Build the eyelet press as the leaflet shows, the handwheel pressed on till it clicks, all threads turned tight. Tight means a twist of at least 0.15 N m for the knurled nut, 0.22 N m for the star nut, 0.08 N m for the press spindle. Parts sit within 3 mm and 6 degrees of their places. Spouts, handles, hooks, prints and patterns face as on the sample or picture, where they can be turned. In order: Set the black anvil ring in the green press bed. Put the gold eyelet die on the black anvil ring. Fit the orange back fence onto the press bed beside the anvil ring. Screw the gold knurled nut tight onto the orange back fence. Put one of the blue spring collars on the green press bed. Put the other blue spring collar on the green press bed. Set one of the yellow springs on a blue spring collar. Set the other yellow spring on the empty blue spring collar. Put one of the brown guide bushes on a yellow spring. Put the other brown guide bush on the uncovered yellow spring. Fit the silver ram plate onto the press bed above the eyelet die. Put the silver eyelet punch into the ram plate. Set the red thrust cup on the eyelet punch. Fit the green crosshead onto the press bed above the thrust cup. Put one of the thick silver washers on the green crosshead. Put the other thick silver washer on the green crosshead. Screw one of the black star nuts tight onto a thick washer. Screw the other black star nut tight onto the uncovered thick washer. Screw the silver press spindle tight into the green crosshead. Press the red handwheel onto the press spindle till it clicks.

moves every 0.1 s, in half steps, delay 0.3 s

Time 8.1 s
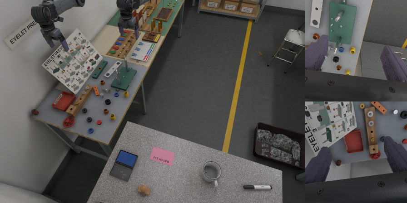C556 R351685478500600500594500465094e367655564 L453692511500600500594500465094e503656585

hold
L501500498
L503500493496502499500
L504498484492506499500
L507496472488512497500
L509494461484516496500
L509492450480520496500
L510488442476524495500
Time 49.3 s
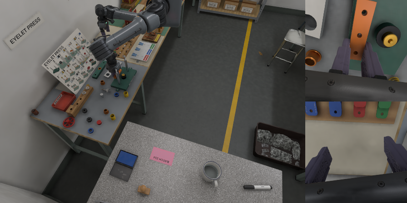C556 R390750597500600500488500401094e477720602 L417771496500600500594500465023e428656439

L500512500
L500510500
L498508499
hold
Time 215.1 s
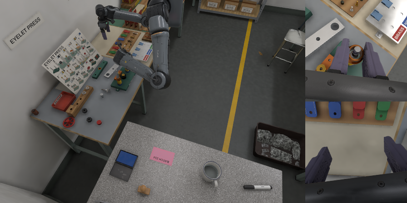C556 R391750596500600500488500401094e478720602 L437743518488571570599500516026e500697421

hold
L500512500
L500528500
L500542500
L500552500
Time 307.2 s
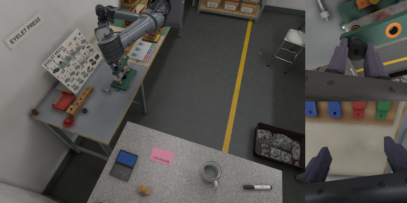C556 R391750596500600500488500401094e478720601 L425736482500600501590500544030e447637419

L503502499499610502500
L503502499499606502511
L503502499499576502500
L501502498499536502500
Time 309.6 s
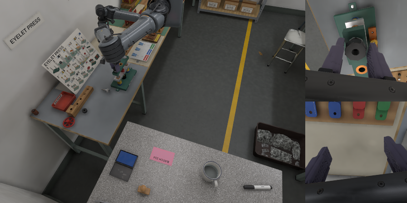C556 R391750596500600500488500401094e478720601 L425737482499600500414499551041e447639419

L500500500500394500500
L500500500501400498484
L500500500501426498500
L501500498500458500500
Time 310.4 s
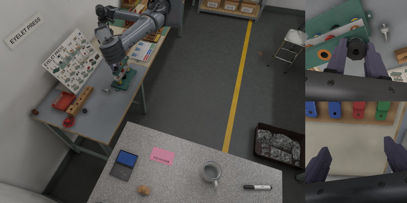C556 R391750596500600500488500401094e478719601 L425736482499600500421500439032e447641418

L502500501500500500490
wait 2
L502500501500546500500e500496500
L502500501500592500500
L502500501500606500500e500494500
L502500501499606502500
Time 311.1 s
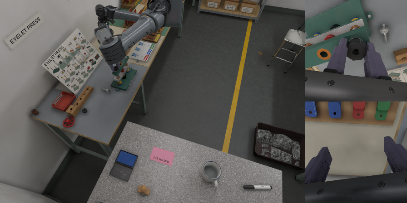C556 R391750596500600500488500401094e478720601 L425736482499600500413500451032e448640418

L502500501499606502500
L500500500499606502500e496492505
L500500500499606502500
L500500500499606502500
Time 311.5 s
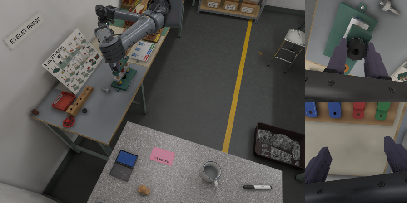C556 R391750596500600500488500401094e478720601 L425737482500600500404499529032e447640418

L500500500499606502500
L500500500499606502500e499494502
L499500502499606502500
L499500502499606502500
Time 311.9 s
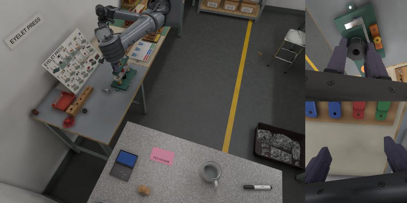C556 R391750596500600500488500401094e478719602 L425737482500600500455500589032e447639419

L499500502499606502500
L499500502499606502500e497492503
L499500502499606502500
L499500502499606502500
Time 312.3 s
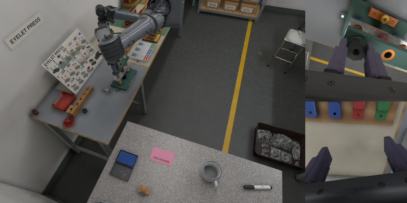C556 R391750596500600500488500401094e478720601 L425737482500600500534500594032e447638419

L499500502499606502500e497492503
L499500502499606502500
L501500503499606502500
L501500503499606502500
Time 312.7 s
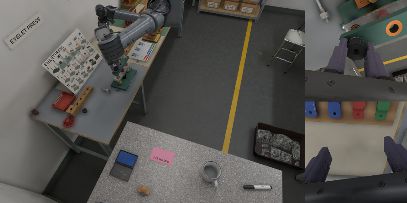C556 R391750596500600500488500401094e478719601 L425737482500600500592500540032e446637419

L501500503499608502500e497494503
L501500503501602503510
L501500503501572503500
L501500503499534502500
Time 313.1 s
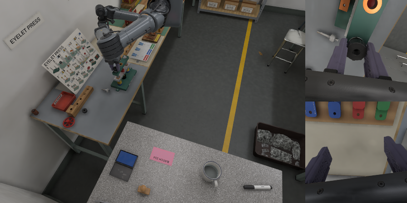C556 R391750596500600500488500401094e478719602 L425737482500600500592500461032e446636420

L499500502502474501500
L498500499502420501500e503498499
L501500498500398500500
L499500502500394500500
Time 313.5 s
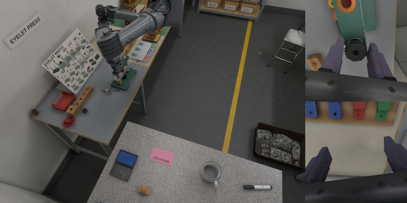C556 R391750596500600500488500401094e478719602 L425737483500600500581501441042e446636420

L500500500502394501500
L500500500502394501500
L500500500500394500500e497500503
L500500500500394500500
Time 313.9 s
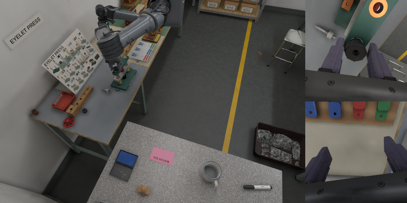C556 R391750596500600500488500401094e478719602 L425737482499600500599501516042e446637419

L500500500500392500500
L503500499501392498500
L500500500502394501500e503500499
L498500499502394501500
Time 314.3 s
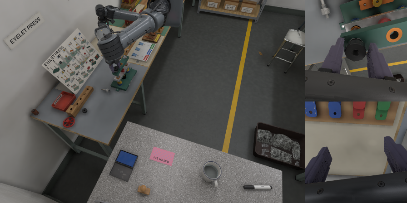C556 R391750596500600500488500401094e478719602 L425737482499600500556501583042e446638419

L500500500500394500500
L502500501501394498500
L500500500500394500500e501502498
L500500500500394500500
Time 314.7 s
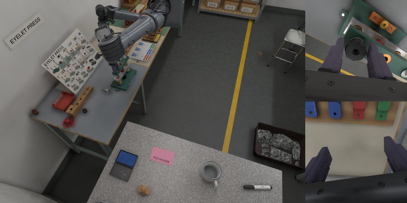C556 R391750596500600500488500401094e478720601 L425737482499600500478500598042e447639419

L500500500500394500500
L500500500502394501500e503500499
L499500502502394501500
L500500500501394498500
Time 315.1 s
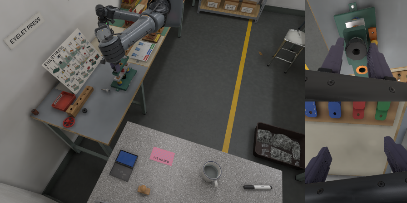C556 R391750596500600500488500401094e478720601 L425737482499600500414499551042e447640419

L500500500501394498500
L500500500500400500484e503502499
L500500500500428500500
L500500500500468500500
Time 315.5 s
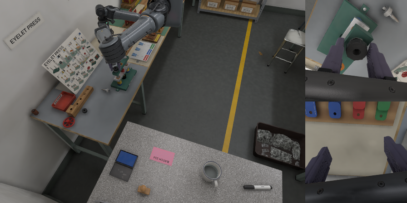C556 R391750596500600500488500401094e478719602 L425737482500600500404500472042e447641418

L500500500500528500500
L500500500500580500500e500494500
L500500500500602500500
L498500499499606502500
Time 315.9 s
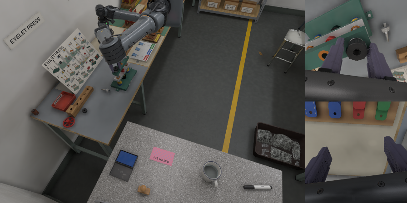C556 R391750596500600500488500401094e478719602 L425737482499600500412499452042e447641418

L500500500500606500500e500494500
L502500501498606499500
L502500501499606502500
L500500500500606500500e500494500
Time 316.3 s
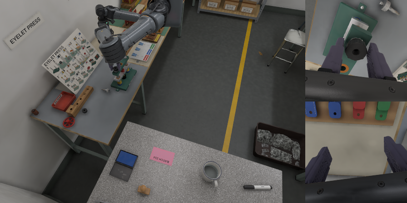C556 R391750596500600500488500401094e478720601 L425737482499600500404499529032e447640418

L500500500500606500500
L500500500499606502490
L500500500497606501500e497496501
L499500502500606500500
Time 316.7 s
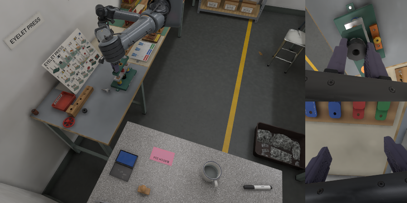C556 R391750596500600500488500401094e478720601 L425737482499600501455499589032e447639419

L499500502500606500500e496492505
L499500502498606499500
L499500502500606500500
L499500502499606502500
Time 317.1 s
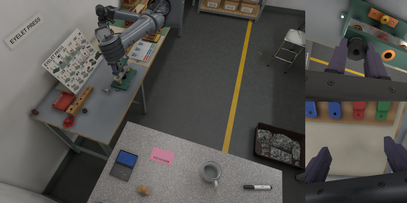C556 R391750596500600500488500401094e478720601 L425737482499600500534500594031e447638419

L501500503499606502500e497492503
L501500503500606500500
L501500503499606502500
L501500503499606502500
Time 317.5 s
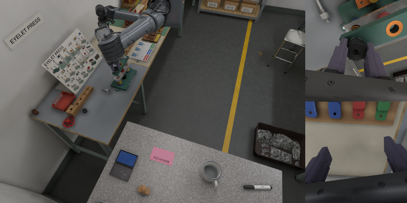C556 R391750596500600500488500401094e478720601 L425737482499600500592500540031e446637419

L502500501498606499500e493492506
L500500500498602499511
L500500500499574502500
L500500500499540502500
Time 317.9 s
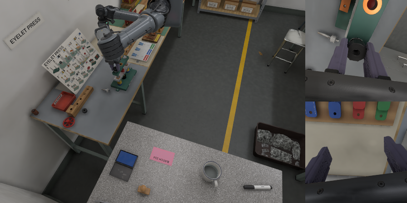C556 R391750596500600500488500401094e478719602 L425737482499600501592501461030e446636419

L500500500498518499500
hold
hold
hold
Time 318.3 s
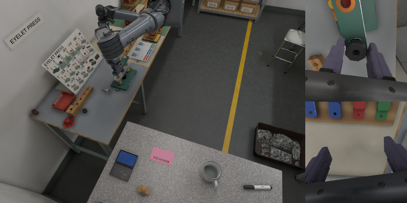C556 R391750596500600500488500401094e478719602 L425737482500600500571500430041e446636420

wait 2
L500500500500454500500e500498500
L500500500502410501500
L500500500502396501500
L502500501500394500500e501504498
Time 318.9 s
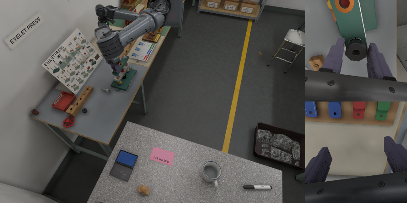C556 R391750596500600500488500401094e478719602 L425737482500600500574500433041e446636420

L500500500500394500500
L500500500500394500500e501502498
L500500500501394498500
L500500500501394498500
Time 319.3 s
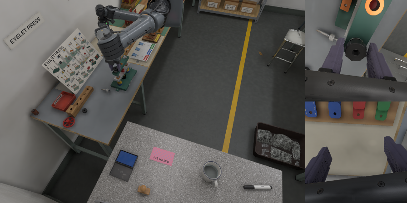C556 R391750596500600500488500401094e478720601 L425737482499600500600501506041e446637419

L500500500500394500500e501502498
L500500500499394502500
L500500500502394501500
L500502500502394501500e503502497
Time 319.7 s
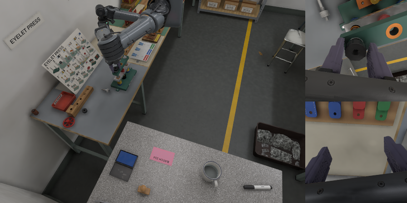C556 R391750596500600500488500401094e478720601 L425737482500600500564500577041e446638419

L500500500500394500500
L499498502500394500500
L500500500501394498500
L501500498501394498500e500498500
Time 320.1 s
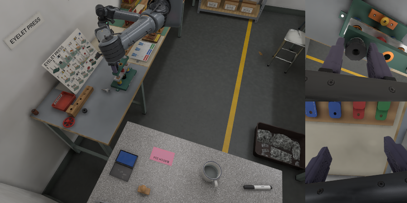C556 R391750596500600500488500401094e478720601 L425737482499600500488500599041e447639419

L500500500500394500500
L499500502502394501500
L500502500502394501500
Re500502500 L501500498500394500500e500502500
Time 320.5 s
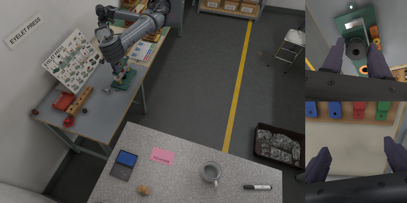C556 R391750596500600500488500401094e478719602 L425737482500600500420500560041e447639419

L500500500500394500500
L499500502500400500484
L500500500501428498500
L500500500500466500500
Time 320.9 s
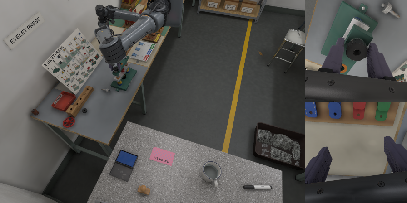C556 R391750596500600500488500401094e478719602 L425737482499600500402499483041e447640418

L501500498500526500500e499494502
L502500501500580500500
L502500501500602500500
L502500501500606500500e500494500
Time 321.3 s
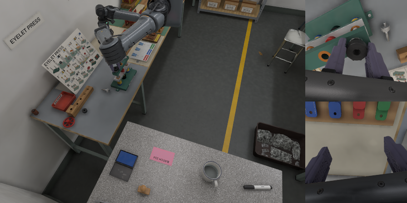C556 R391750596500600500488500401094e478719602 L425737482499600500416499446032e447641418

L502500501499608502490
L500500500497606501500
L500500500497606501500
L500500500500606500500e500492500
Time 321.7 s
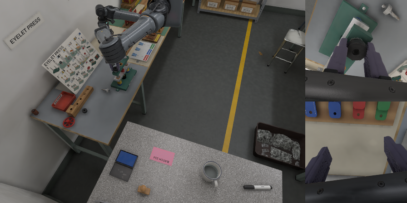C556 R391750596500600500488500401094e478720602 L425737482499600501402499519032e447640418

L500500500500606500500
L500500500499606502500
L500500500499606502500e499494502
L499500502497606501500
